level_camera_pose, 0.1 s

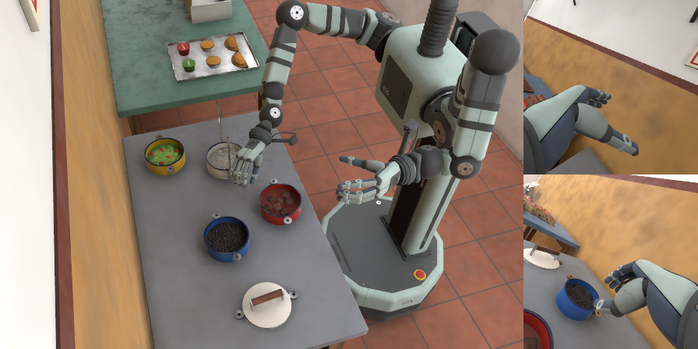R -35 1012 855, -14 81 -57, -53 -54 -65, 32, tips 12 17 104, 18 61 105, 3 62 105, -10 62 102. L 164 719 629, -99 -1 17, 16 21 96, 81, tips 13 10 103, 18 -89 104, 3 -89 105, -11 -90 102. Base. Camera 1158, 0 75 66, 100 0 0
R491753464486581443447446435032t500500500i500500500m500500500r500500500 L541680407401499517516521596081t500500500i500500500m500500500r500500500 B500500500

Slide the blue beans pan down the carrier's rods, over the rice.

R490761454478586453453449428032i500501500
